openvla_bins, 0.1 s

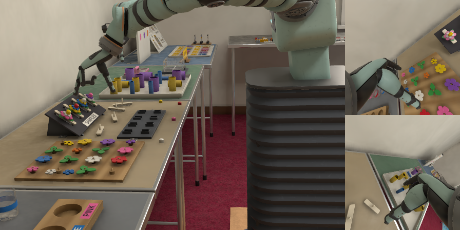R -205 -223 1754, 4 96 28, -27 -26 93, 60, tips 13 -11 103, 13 88 104, 5 37 62. L -211 -66 1207, 5 96 28, 98 -9 16, 61, tips 13 11 103, 13 -89 104, 5 -36 63. Base. Camera 453, -4 -96 -28

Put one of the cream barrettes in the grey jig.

128 128 128 128 128 128 191 128 128 128 128 128 128 128 128 128 128 128 128 128 128 128 192 128 128 128 128 128 128 128 128 128 128 128 128
